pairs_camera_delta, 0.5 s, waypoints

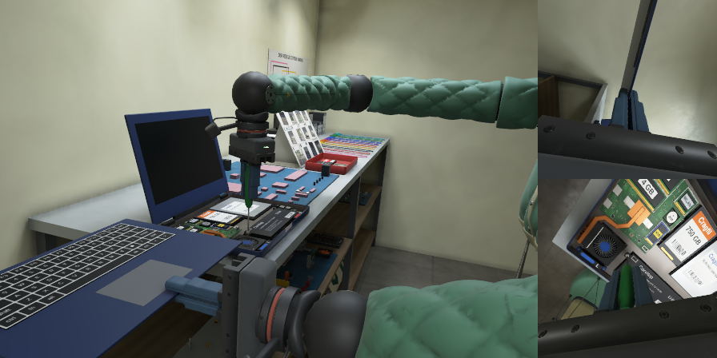R -42 27 878, -5 97 24, -57 -22 79, 17. L -113 136 501, -93 -13 35, 5 -97 -23, 3. Base. Camera 343, 6 -97 -23

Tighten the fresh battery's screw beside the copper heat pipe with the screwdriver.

R: position x=+0 y=+6 z=+2 rotation rx=-1.2 ry=+20.3 rz=+4.9 grip=-17 | L: position x=+0 y=-1 z=+0 rotation rx=+0.3 ry=-0.1 rz=+0.5 grip=-3 | base forward=+0 left=+0 turn_left=+0.0
